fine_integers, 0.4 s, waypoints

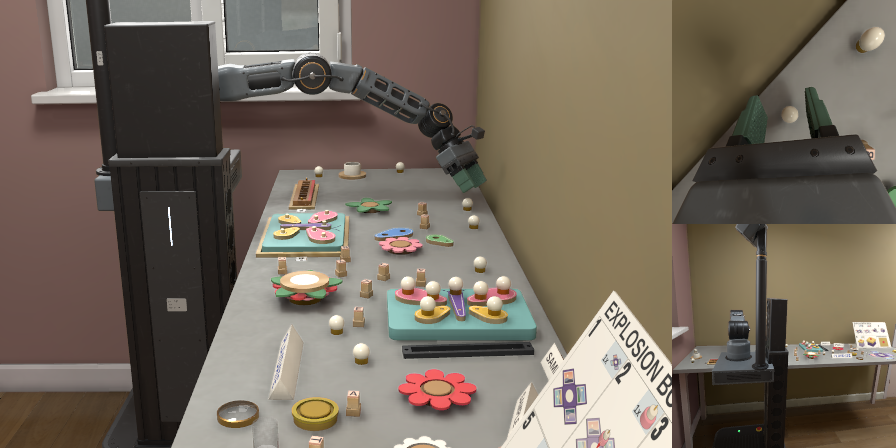R 50 -715 73, -36 -49 -79, -81 59 0, 49. Base. Camera -1972 -454 612, 95 4 -30, 4 -100 -2
5041,-71475,7295,11413,-22522,3919,4888,0,0,0

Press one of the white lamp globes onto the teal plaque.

5378,-70808,2721,11513,-22504,4028,4888,1,0,-1
